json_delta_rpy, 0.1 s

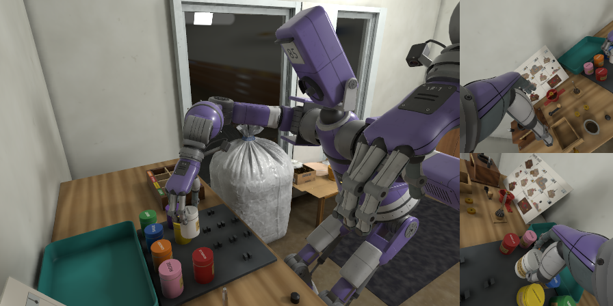R 596 44 142, 0 0 -100, 72 69 0, 43, tips 15 16 124, 24 74 125, 6 74 125, -10 40 60. L 436 442 359, 0 0 -100, -100 0 0, 96, tips 15 12 123, 21 -106 124, 4 -106 125, -13 -107 122. Base. Camera 700 628 528, -34 -87 -36, -93 37 -3

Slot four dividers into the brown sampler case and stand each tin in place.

{"right": {"position": {"x": -2.2, "y": -21.7, "z": 3.1}, "rotation": {"roll": 0.0, "pitch": 0.0, "yaw": 0.5}, "grip": 0.30, "ring": {"ring_x": 0.0, "ring_y": 0.5, "ring_z": -1.4}}}
